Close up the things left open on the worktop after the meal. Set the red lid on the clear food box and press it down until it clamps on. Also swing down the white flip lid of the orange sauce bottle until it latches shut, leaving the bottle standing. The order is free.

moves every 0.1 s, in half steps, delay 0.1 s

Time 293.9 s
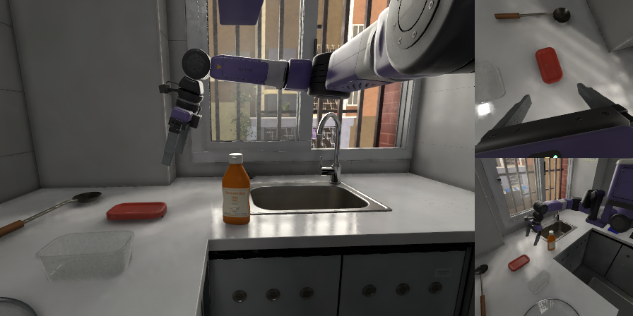C509 R447531414464593510503490599110e555476394

R428562514490492510500
R434562512491492508500
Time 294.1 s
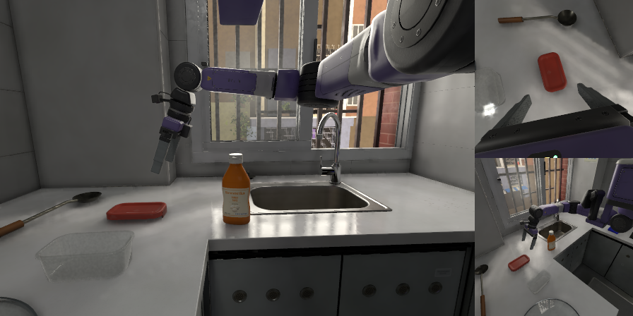C509 R439538415461592505500495600110e548482393

R446556511494494508500
R457546509495496506500
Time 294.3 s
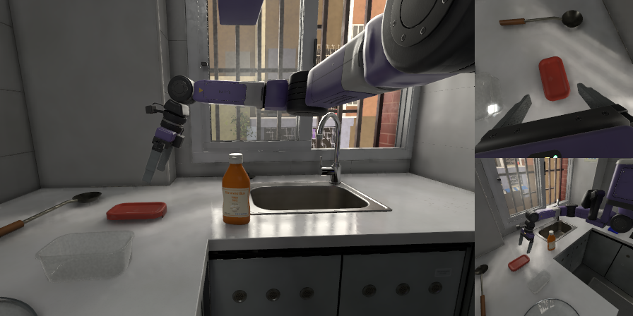C509 R433544417459591501497498600110e543486393

R469532506496496505500
R480520502498498503500
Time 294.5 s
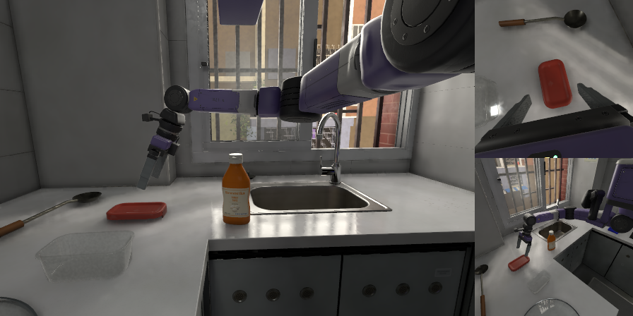C509 R429549417458591498496500600110e539489392

R492508501
hold
